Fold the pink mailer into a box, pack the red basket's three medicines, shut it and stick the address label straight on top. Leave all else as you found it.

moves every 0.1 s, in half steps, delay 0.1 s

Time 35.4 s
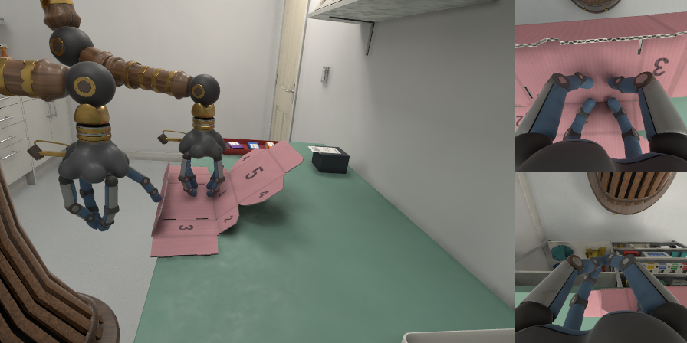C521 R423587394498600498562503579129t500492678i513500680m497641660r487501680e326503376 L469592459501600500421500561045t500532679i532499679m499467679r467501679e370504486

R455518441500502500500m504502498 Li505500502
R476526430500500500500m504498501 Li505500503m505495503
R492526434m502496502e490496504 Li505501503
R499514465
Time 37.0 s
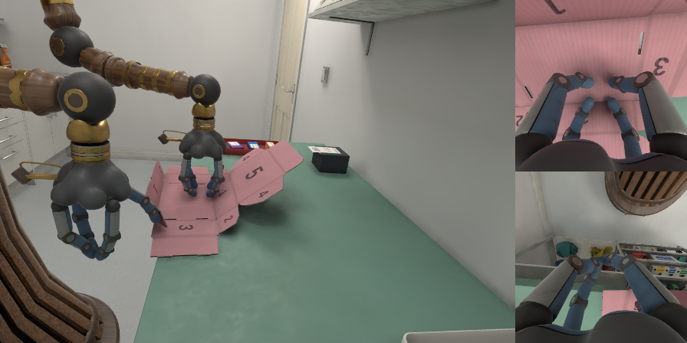C521 R435589376497600495553506584127t500492678i513500680m501639661r487501680e332505374 L469592459500600500421500561045t500533679i532500679m502468679r467500679e370504486

R537476560489480506500m498506496 Lm503493503
R513480565489480506500m499503497
R495488562488484504500m500498500 Li508500503m502493503
R483498549490488503500m502497501 Lm501493503
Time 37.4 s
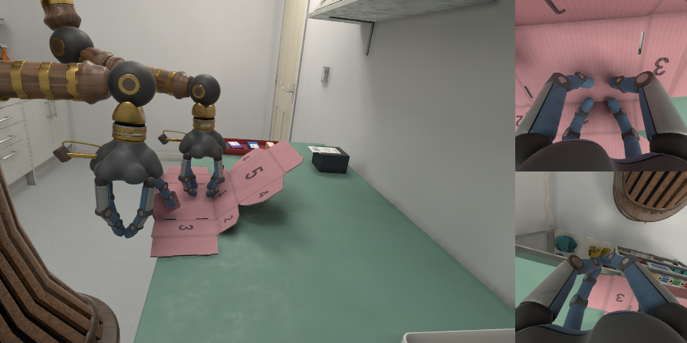C521 R441584388494599485540516590130t500492678i513500680m498642659r487501680e344507374 L469592459500600500421500561046t500533679i532500678m502467679r467500679e370504486

R478506534494490504500m504495503 Li509500503r497498502
R472512521497490503500m505496502
R471518512495492502500m505498501 Lm500493503
R481514505m503502499
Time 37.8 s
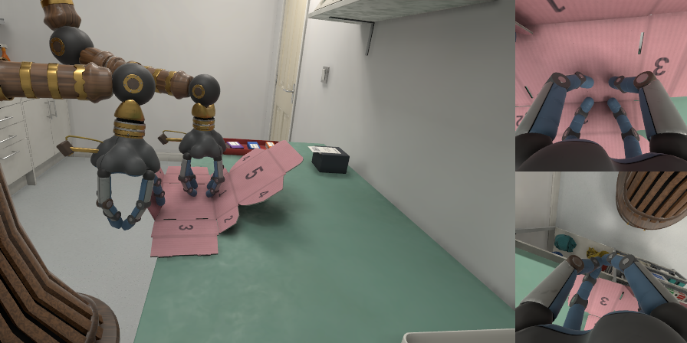C521 R436586395493598480533521592125t500492678i513500680m502637662r487501680e344507373 L469592459501600500421500561046t500533679i532500678m502467679r467500679e370504486

R491506501499498502500m501505497 Lt500506503m499493503r497499502
R496504500m500506497
Rm499506496 Li509500504m498493503
R499500502m498504497
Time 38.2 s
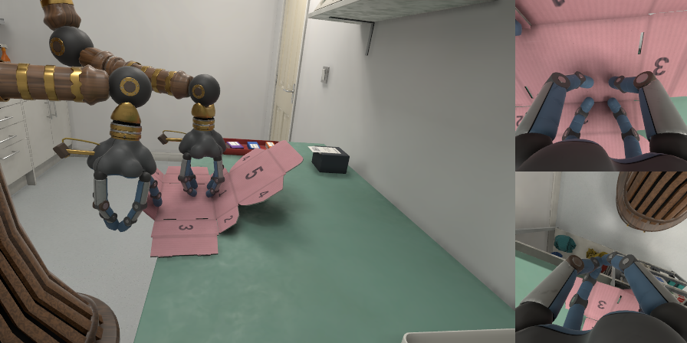C521 R434587395493598480532522592130t500492678i513500680m501642660r487501680e343507373 L469592459501600500421500561046t500533679i533500678m502467679r467500679e370504486

R509474499m498501499
R519442497m498497502 Lm497493503
R532434489500498500500m500494503
R547444480503496499500m501496502 Li509501504
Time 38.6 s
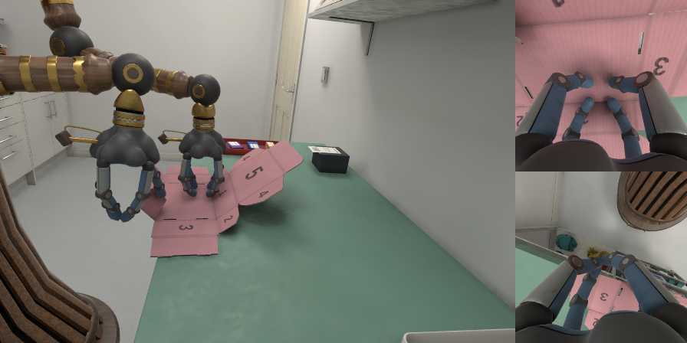C521 R437579395493598479532522592130t500492678i513500680m498642659r487501680e344507373 L469592459500600500421500561046t500533679i533500679m502467679r467500679e370504486

R562454464504494500500m502499500 Lm496493503
R571462451504492500500m501503498
R580474446505492498500 Lm496493503
R583484447505492498500 Lm496493503
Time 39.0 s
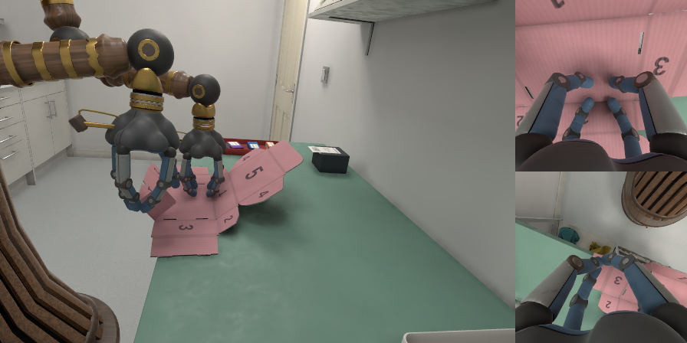C521 R452569386495598482527518595126t500492678i513500680m500638662r487501680e353508374 L469592459500600500421500561046t500533679i532500679m501467679r467500679e370504486

R588490451503488499500 Lm496493503
R592496459498482499500
R594498464496480499500 Lt500505503r497499501
R595500467496480499500 Li510500504m496494503
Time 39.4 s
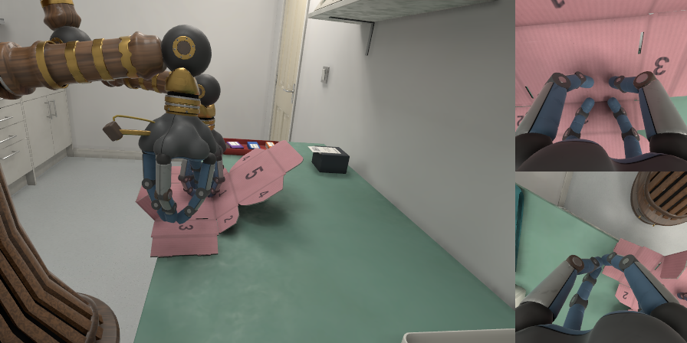C521 R472568376497599483516517597127t500492678i513500680m500639661r487501680e369507375 L469592459500600500421500561047t500533679i532500679m500467679r467500679e370504486

R594502475494478498500
R591502487494478498500
R592508502496478499500 Lt500505502
R591516515496478499500
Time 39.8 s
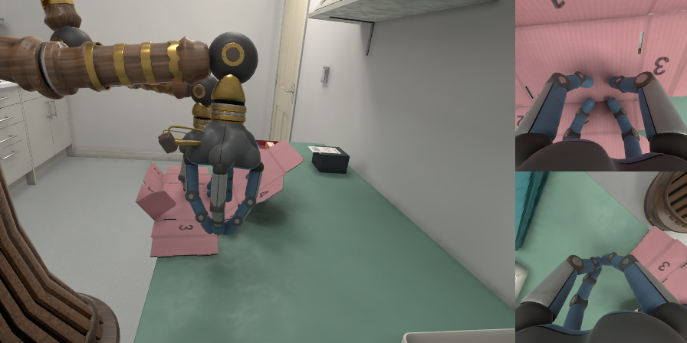C521 R493569371499598480500520598127t500492678i513500680m500639661r487501680e388504375 L469592459500600500421500561047t500533679i533500679m499466679r467500679e370504486

R581526524496480499500 Lt500504502m497495502
R568538529497480497500
R542552530500482496500 Li510500503
R516564526501488496500 Lr498498501
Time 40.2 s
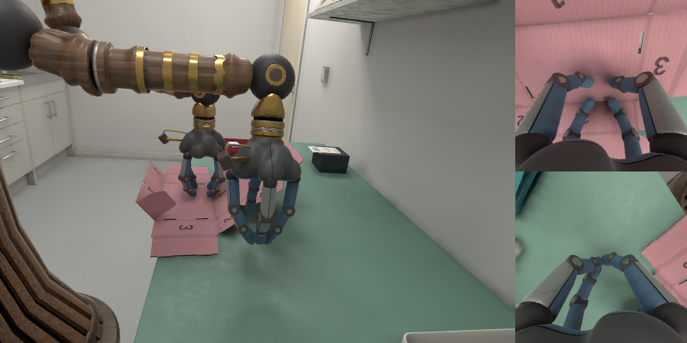C521 R511576375503598478484522596127t500492678i513500680m500639661r487501680e405498377 L469592459500600500421500561047t500533679i533500679m499466679r467500679e370504486

R501564524503492499500 Lm498496502
R497556525503492499500 Li509500503
R488538519 Lt500504501
R477514510501498498500
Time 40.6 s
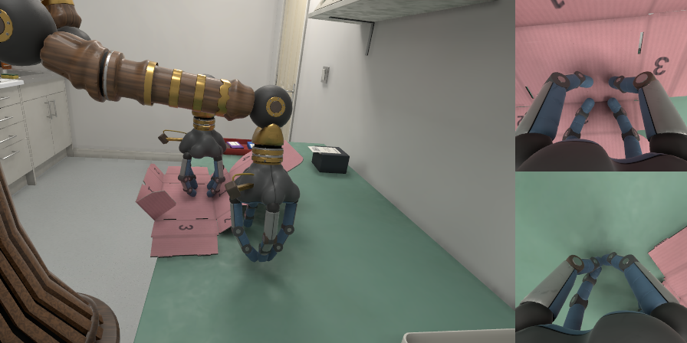C521 R511589380504598479478521595127t500492678i513501680m500639661r487501680e409496378 L469592459500600500421500561047t500533679i534500679m500466679r467500679e370504486

R464492505501500498500 Li508500503m498497502
R454476501501504498500
R443470497500510500500m501502499 Lt500503502
R429470493497512501500m504504498 Lt500502502i507499503
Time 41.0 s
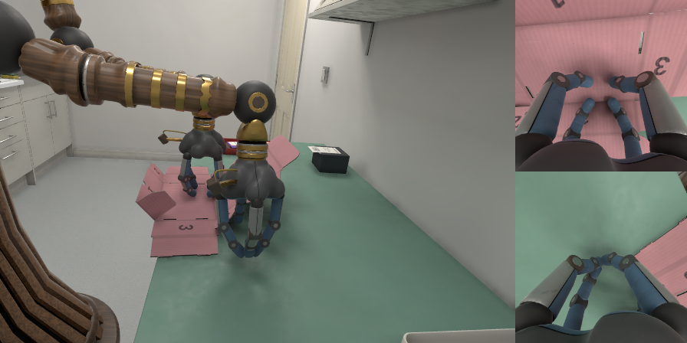C521 R503586381505598480481520596127t500492678i513501680m498638662r487501680e400500378 L469592459501600500421501561047t500533679i534501679m500467679r467500679e369505487

R422472495496514500500m505505497 Lr499498501
R421474499496518500500m506503497
R425478522497524501500m504500499
R429484549499528502500m501497502 Lm499498502
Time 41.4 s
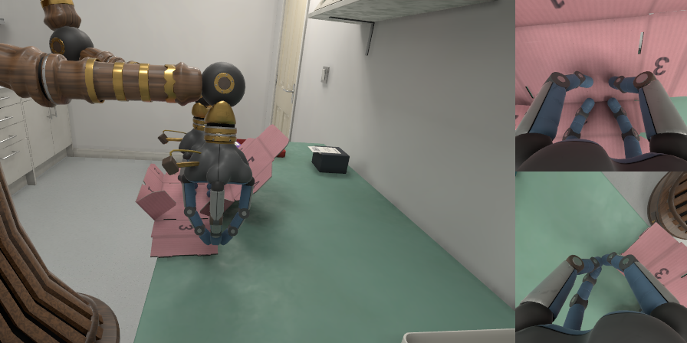C521 R487579380503598478495522597130t500492678i513500680m503642659r487501680e384505377 L469592459501600500421501561047t500533679i534500679m500466679r467500679e370504487

R445496568499526504500m498496502 Li506500503
R464510574499522504500m494497502
R481522564499518502500m492499500
R489528549500514500500m492503498 Lm499499502
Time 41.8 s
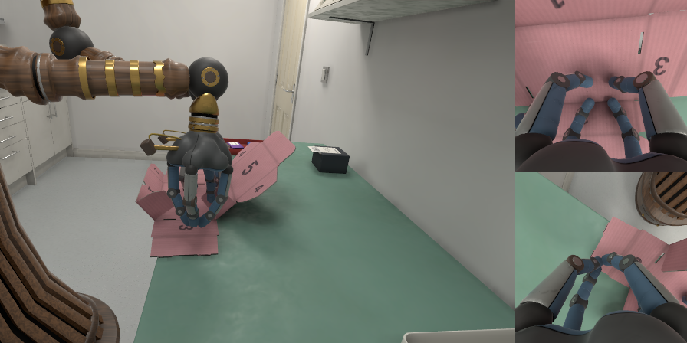C521 R476580394498597478513523597124t500492678i513501680m499636663r487501680e378506378 L469592459500600500421501561047t500533679i534500679m500466679r467500679e370504487

R494532536502510501500m496506496
R498538527502510501500m501506496 Li505499503
R500526515m508506496 Lt500502501
R500512506m511505497
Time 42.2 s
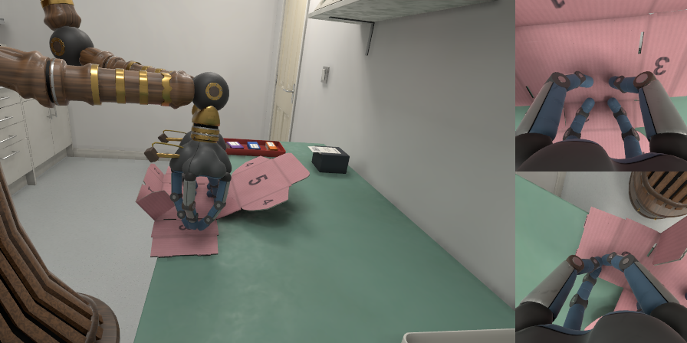C521 R475587401495598478521522595129t500492678i513501680m495641660r487501680e381505380 L469592459501600500421501561047t500533679i534500679m500467679r467500679e370504487

Rm511504497
R498500499m509500499 Lt500501501m500499501
Rm503495503
R495478496m495494504 Li505498502r500499501
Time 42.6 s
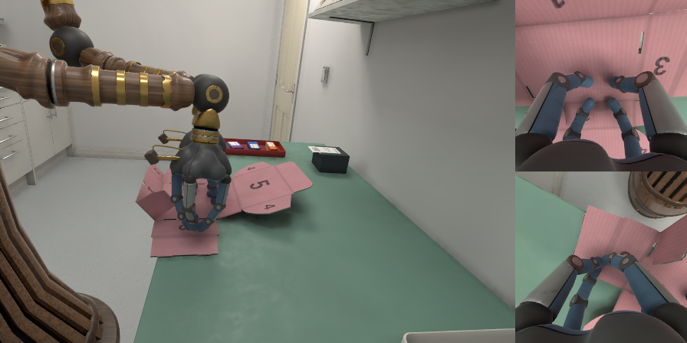C521 R475588402496598479521522595131t500492678i513501680m508643658r487501680e382505380 L469592459501600499421501561047t500533679i534500679m500467679r467500679e370504487

R486444492m489494504
R472434484500504500500m489495503 Li504498502
R461446478503510499500m492499500
R451460467505518498500m499502498 Lt500501501
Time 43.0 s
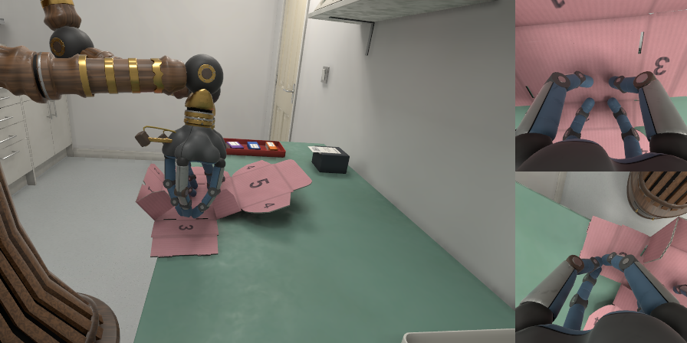C521 R470577399496598480523521595124t500492678i513501680m497636663r487501680e377506379 L469592459501600500421501561047t500533679i534500679m500467679r467500679e370504487

R442468456508526497500m503504498
R437476447510532496500 Li503498502
R436482440512532496500 Lm501500500r500499500
R434492444512532496500
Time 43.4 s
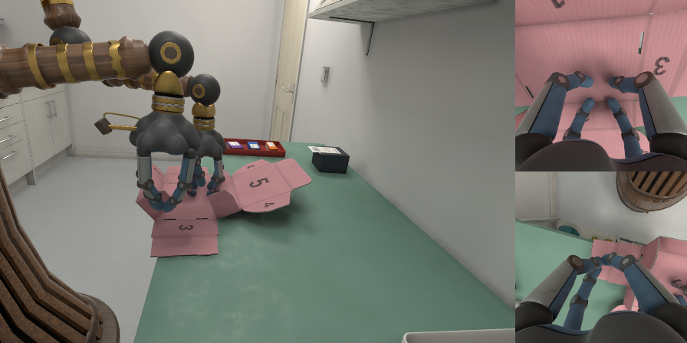C521 R458570389496599488543513589128t500492678i513501680m499640661r487501680e362508375 L469592459501600500421501561047t500533679i534500679m500467679r467500679e370504487

R433500452512532496500m501500500 Lt500501501
R429514461511528494500 Lt500501501
R425528466510522491500
R422540469510520491500 Li502498502m501501500
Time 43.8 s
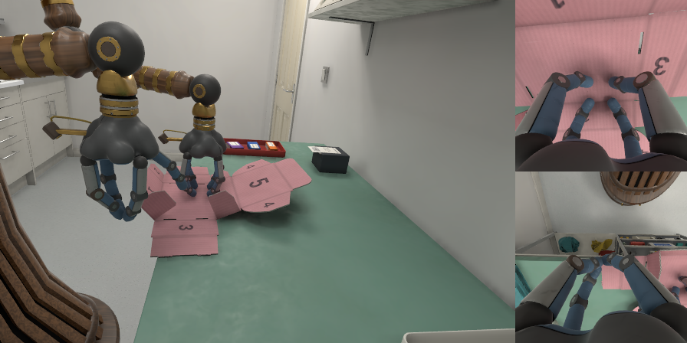C521 R442571379500600498562502578128t500492678i513501680m500640661r487501680e342507372 L469592459500600500421500561047t500533679i534500679m500466679r467500679e370504487

R419550472508518490500
R420558475508516490500e400470512
R423564478510516491500e410468516 Lm501502500
R431570485510516491500e423468515 Lr500500501
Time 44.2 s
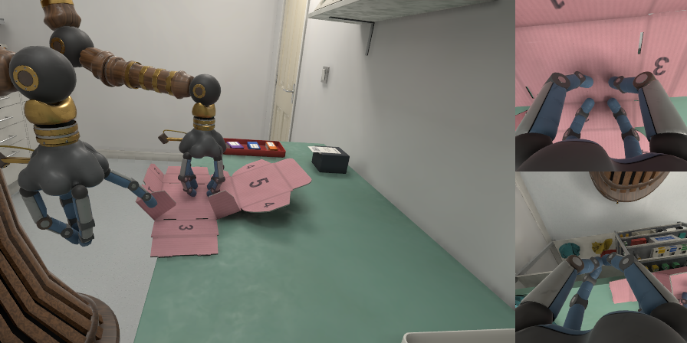C521 R425583373507600505572491569128t500492678i513501680m500640661r487501680e320502373 L469592459500600500421500562047t500532679i534500679m500466679r467499679e370504486

R441576496509518488500e437470501
R460578503509516488500
R482580512510512487500 Lr501501500
R501584524510510487500 Li501499501
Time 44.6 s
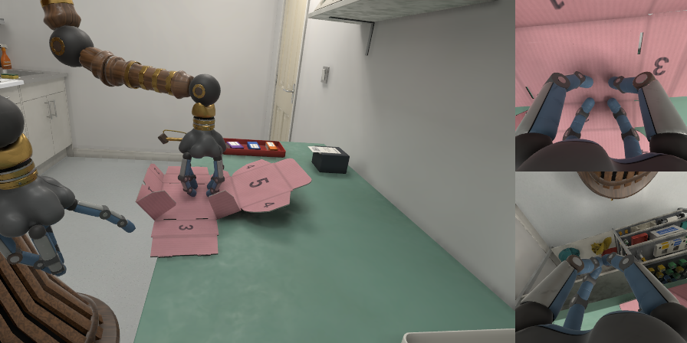C521 R414600373516598512579480558128t500492678i513501680m500640661r487501680e307496375 L469592459500600500421500562045t500532679i533499679m500467679r467499679e370504486

R511590532509508488500 Lt500502501
R511566526506506491500
R506528511 Li501500501r501502500
Lt500502501
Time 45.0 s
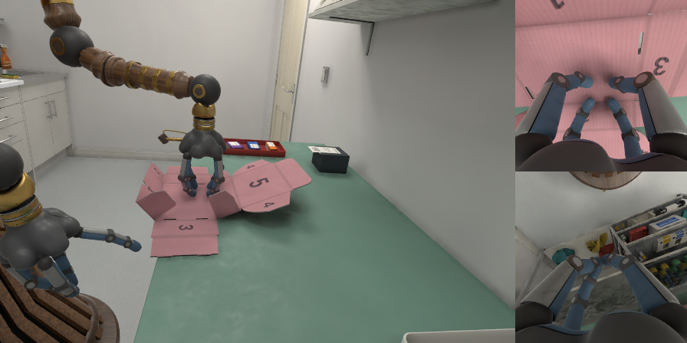C521 R416616378524596516580471552128t500492678i513501680m500640661r487501680e309497375 L469592459500600500421500562045t500532679i534500679m500468679r467499679e370504486

Lr501502501
hold
R515506510
R540514524 Li500500502
R548510526 Lm501500501
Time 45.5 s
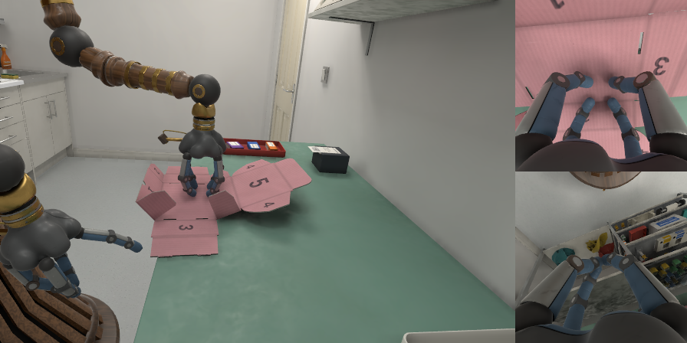C521 R417617379524596516580471552128t500492678i513501680m500640661r487501680e311498375 L469592459500600500421500562045t500533679i534500679m500468679r467500679e370504486

R539496520
R523470511497500501500 Lt500502501
R507444503496500505500 Lm501499500
R500426506494500509500 Lm501498500
